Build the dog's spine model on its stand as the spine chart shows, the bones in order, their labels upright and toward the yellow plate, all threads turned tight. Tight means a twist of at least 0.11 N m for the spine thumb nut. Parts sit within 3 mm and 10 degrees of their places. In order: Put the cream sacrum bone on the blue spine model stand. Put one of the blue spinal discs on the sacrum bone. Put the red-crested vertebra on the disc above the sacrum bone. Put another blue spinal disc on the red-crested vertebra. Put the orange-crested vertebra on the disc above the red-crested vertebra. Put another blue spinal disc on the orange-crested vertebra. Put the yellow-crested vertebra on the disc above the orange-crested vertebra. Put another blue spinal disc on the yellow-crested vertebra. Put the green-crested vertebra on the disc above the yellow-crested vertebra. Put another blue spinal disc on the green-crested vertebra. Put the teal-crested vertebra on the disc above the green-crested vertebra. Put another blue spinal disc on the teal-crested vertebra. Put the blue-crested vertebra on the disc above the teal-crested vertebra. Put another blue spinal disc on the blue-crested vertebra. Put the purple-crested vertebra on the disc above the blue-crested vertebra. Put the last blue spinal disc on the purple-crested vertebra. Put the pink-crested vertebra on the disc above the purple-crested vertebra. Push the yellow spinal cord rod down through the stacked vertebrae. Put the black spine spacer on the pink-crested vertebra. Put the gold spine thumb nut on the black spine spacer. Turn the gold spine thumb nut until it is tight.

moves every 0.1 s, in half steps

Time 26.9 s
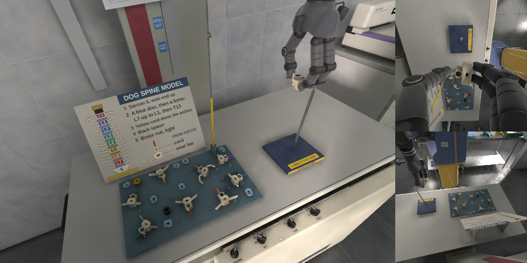C542 R561568374500600500531500405043t500467677i515532678m485532678e669476359

R530492496500478500500e530472464
R521506496500486500500e518484476
R511510497501492498500e510492487
R504506498501496498500e505498496
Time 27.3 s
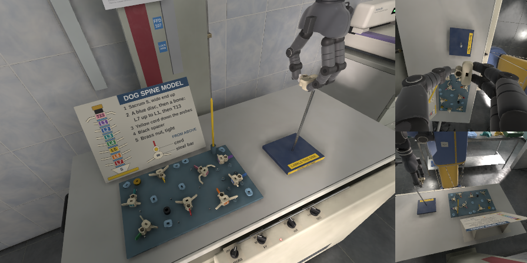C542 R566569374500600500542500409043t500467677i515532678m485532678e673471354

R499500497e504502500
Re504504500
hold
hold
hold
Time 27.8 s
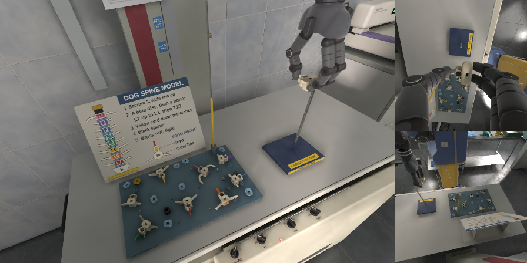C542 R566569374500600500542500409043t500467677i515532678m485532678e673471353

hold
hold
R498496496
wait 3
R509498508e511492488
R522498517e519486479
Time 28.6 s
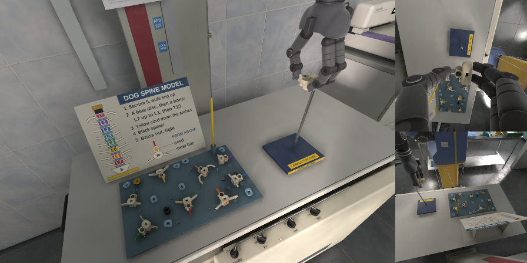C542 R568569376500600500542500409043t500467677i515532678m485532678e673469352

R531498522e526496483
R534500526t500508498e530512492
R532502525500500500500e527518497
R527504522e523516499
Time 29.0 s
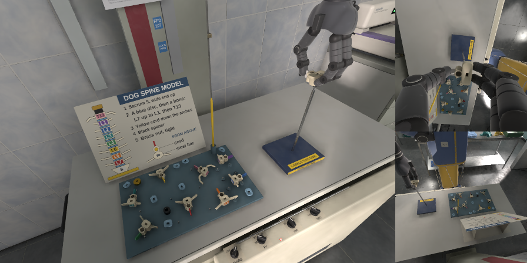C542 R575570382500600500542500409043t500467677i515532678m485532678e678470349

R515504513
R507506504
R503508499
R501512498
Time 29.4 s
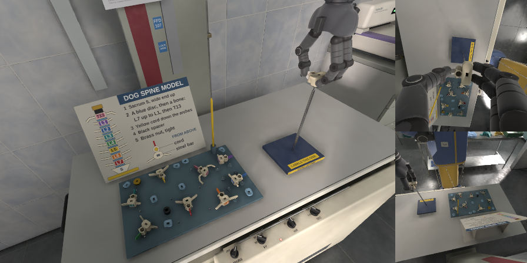C542 R577572383500600500542500409043t500467677i515532678m485532678e680471350

R499514497
R499512497
hold
R498498496
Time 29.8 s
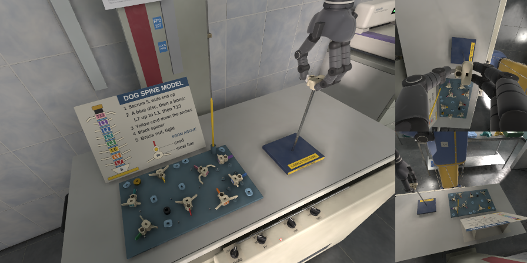C542 R577575384500600500542500409043t500467677i515532678m485532678e680473351

hold
hold
R499514497499500502500
R501530498496500507500t500506498i500496499m500495499
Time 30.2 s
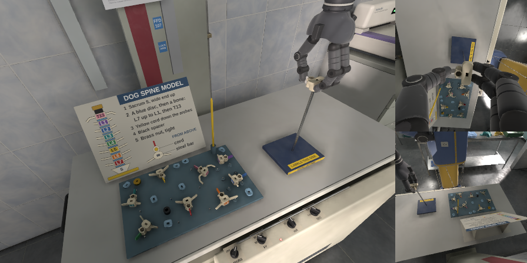C542 R576577383499600499542500409043t500467676i515532678m485532678e680474351

R504542498493500517500m500496499e553558505
R504550498491500525500t500505499i500497500
R504556498488500530500
R504558498484500532500
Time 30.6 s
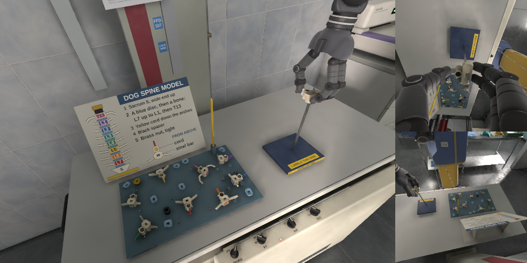C542 R577588384481598491542500409043t500466676i515532678m485532678e693488352

R504560498485500535500t500505499m500497500e593636495
R504564498486502533500e584634490
R504574498490502522500t500504499i500498500
R500584496497500510500
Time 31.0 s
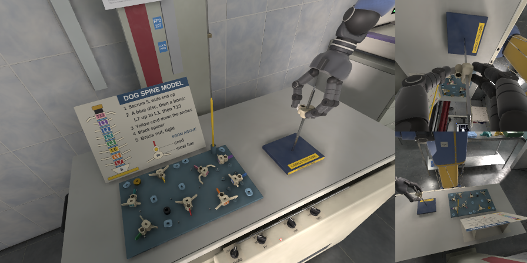C542 R577603384464592483542500409043t500466676i515532678m485532679e707512352

R496590495m500497499
R498592496e503536511
R500592496e498534512
R502592497e498532512
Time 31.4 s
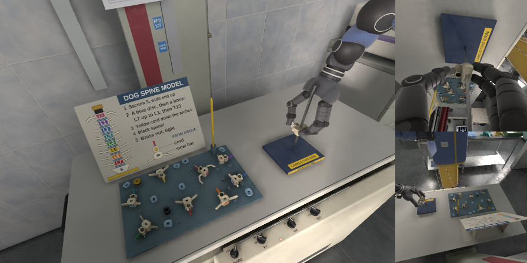C542 R577621384463591483542500409044t500466676i515532679m485532678e707519354

R502590497e494532515
R500582496e494532515
R500568496e498536512
R500552496e502540508
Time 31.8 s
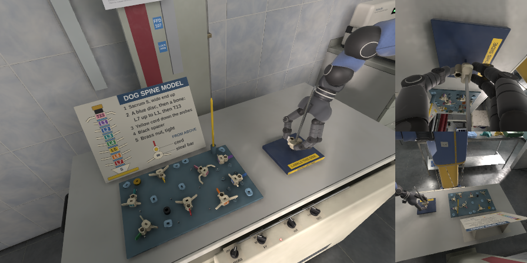C542 R577640384463591483542500409044t500466676i515532678m485532678e705525358

R500532496e504538505
R500518496e503528502
hold
R499500495500500500500
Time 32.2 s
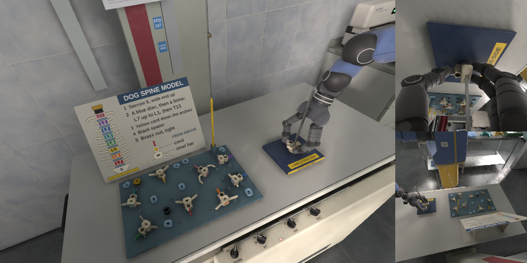C542 R577644384463591483542500409044t500465676i515532678m485532678e706530359

hold
hold
Rt500503500i500499500m500499500
Rt500501500i500500501m500501500e503512499
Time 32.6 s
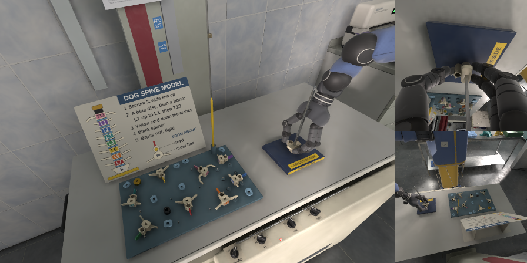C542 R577644384463591483541500409044t500465677i515531678m485532678e706531359

Rt500499500i500502500m500502500
R499500497t500497500i500504500m500503500
Rt500496500i500505500m500504500
Rt500495500i500508501m500506500
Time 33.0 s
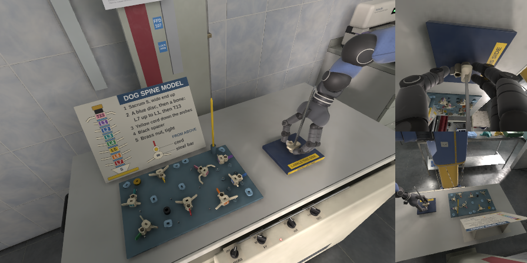C542 R577644384463591483541500409050t500461677i515532677m485535678e706532359

Rt500497500i500509501
Rt500499500i500510501
Ri500511501m500501500
Ri500510501
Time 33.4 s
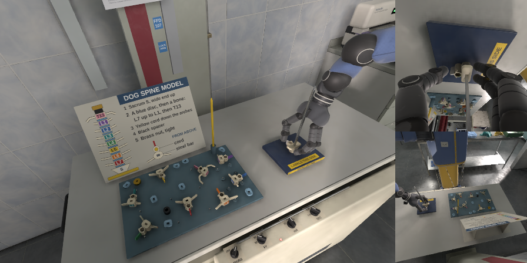C542 R577644384463591483542500409056t500459677i515537677m485539678e706532359

Ri500509501
Ri500508501e505516499
hold
Re505518499
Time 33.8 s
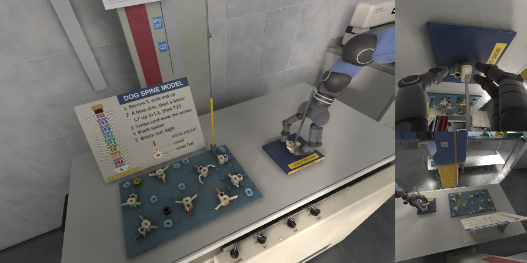C542 R577644384463591483541500409057t500459677i515540677m485539678e706533358

R498492496
R499482495e507512495
R504468500502500497500i500501501e505506496
R516460504506500490500i500495500
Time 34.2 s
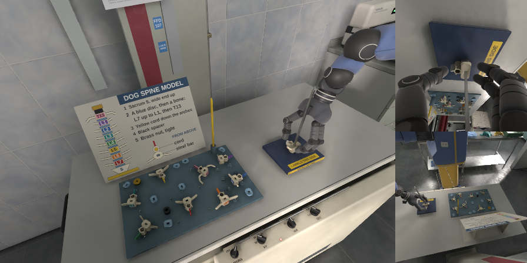C542 R579640384464592484541500409060t500459677i515545679m485539678e707535358

R530458512510500478500
R543466518513498468500
R537474519512498470500i500498500
R518486508507500483500
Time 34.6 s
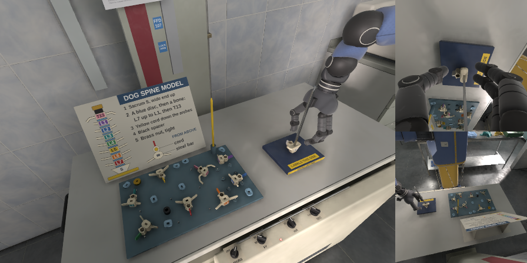C542 R586634388481598491542500409057t500459677i515540678m485539678e704529360

hold
R501498498
hold
hold
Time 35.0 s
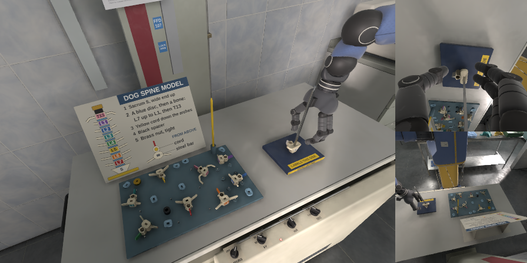C542 R587634388482598492542500409057t500459677i515540678m485539678e703529361

hold
Rt500492502i500507502m500507502
Rt500476505i500523504m500524504
Rt500458502i500534502m500535502
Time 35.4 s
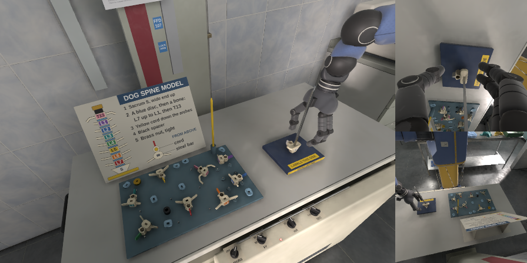C542 R587634388482598492542500409088t500443681i515554682m485554682e703528361

Rt500459497i500542497m500542497
Rt500475496m500529496
Rt500487497m500516497
Rt500494498
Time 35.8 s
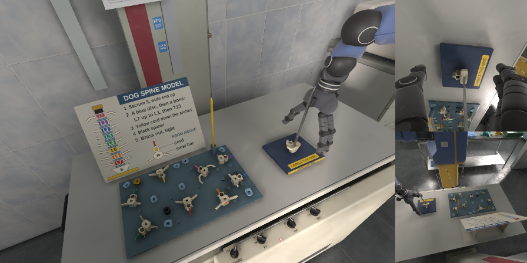C542 R587634388482598492542500409152t500409677i515589678m485590678e703528361

hold
R501496498t500504500i500496500m500496500
R511490509t500512500i500488500m500488500
R523482520t500512500
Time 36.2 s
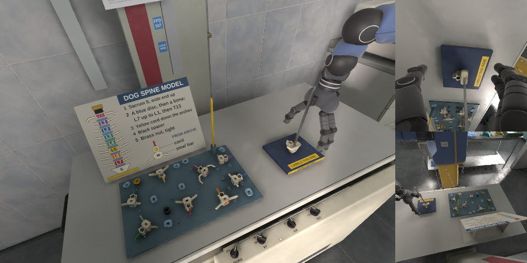C542 R589633390482598492542500409142t500416677i515581679m485581679e703529360

R521472532501498498500t500510499i500489499m500490499e507492492
R508462539t500508499i500489499m500490499e493478501
R486450545501496498500t500506500i500489500m500489500
R470440549502496497500t500506500i500488500m500488500
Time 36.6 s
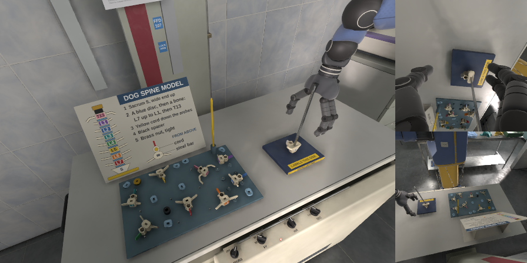C542 R589625399483598492544500410119t500426677i515568678m485569678e702525360

R455436546504496498500t500507500i500487500m500488500
R446436538504496498500t500508500i500488500m500489500
R439438530504496498500t500508500i500488500m500488500e438450529
R433438524502494497500t500508500i500488498m500488500e426426525
